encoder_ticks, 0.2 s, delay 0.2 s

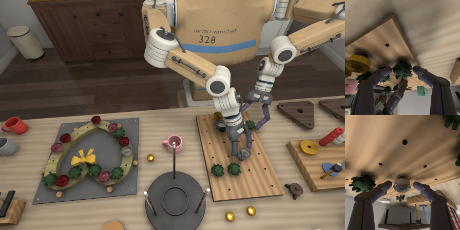R joints 98 3 -110 71 -42 -4 26, 549 14 46, 39 39 -83, -71 71 0, 47, tips 0 -32 146, 0 32 147. L joints 110 12 -119 119 -52 -31 76, 430 77 46, 51 -24 -83, 42 91 -1, 46, tips 0 32 146, 0 -31 146. Torso joints 407. Base. Camera 824 -280 655, -62 5 -79, 9 100 -1
3163,2085,794,2859,1572,2006,2341,47,0,-32,146,0,32,147,3297,2188,692,3400,1456,1699,2912,46,0,32,146,0,-31,146,407,0,0,2048

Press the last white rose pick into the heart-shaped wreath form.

3163,2085,794,2858,1572,2007,2341,35,0,-27,146,0,26,147,3297,2188,692,3400,1456,1699,2911,35,0,25,146,0,-26,146,407,0,0,2048
